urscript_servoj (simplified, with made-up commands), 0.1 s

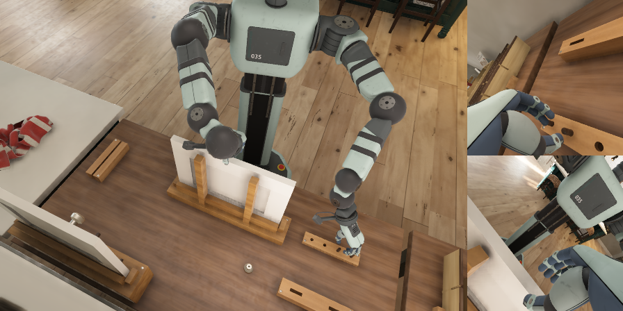R joints 117 -1 27 52 -25 -102 -122, 505 -62 337, 0 -1 -100, -98 18 0, 37, tips 12 15 104, 18 64 106, 4 64 105, -10 64 102. L joints 85 32 58 66 52 27 -8, 602 334 67, -1 0 -100, -71 -70 1, 21, tips 12 -22 104, 20 -56 105, 5 -56 105, -8 -34 55. Torso joints 815. Base. Camera 982 3 1007, -58 -6 -81, -16 99 4
right: servoj([2.0466, -0.0255, 0.4692, 0.9099, -0.4417, -1.7829, -2.1259])
right: rq_move(138)
right: set_thumb([0.012, 0.015, 0.104])
right: set_index([0.018, 0.064, 0.106])
right: set_middle([0.004, 0.064, 0.105])
right: set_ring([-0.010, 0.064, 0.102])
left: servoj([1.4906, 0.5506, 1.0203, 1.1490, 0.9132, 0.4698, -0.1340])
left: rq_move(187)
left: set_thumb([0.012, -0.022, 0.104])
left: set_index([0.020, -0.056, 0.105])
left: set_middle([0.005, -0.056, 0.105])
left: set_ring([-0.008, -0.034, 0.055])
set_torso([0.815])
set_base([0.000, 0.000, 0.0000])

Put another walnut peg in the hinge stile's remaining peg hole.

right: servoj([2.0480, -0.0251, 0.4692, 0.9125, -0.4423, -1.7816, -2.1251])
right: rq_move(137)
right: set_thumb([0.012, 0.014, 0.104])
right: set_index([0.018, 0.064, 0.105])
left: servoj([1.4732, 0.5466, 1.0106, 1.1447, 0.8870, 0.4852, -0.1324])
left: rq_move(186)
left: set_index([0.020, -0.057, 0.105])
left: set_middle([0.005, -0.057, 0.105])
set_base([0.000, 0.000, -0.0001])
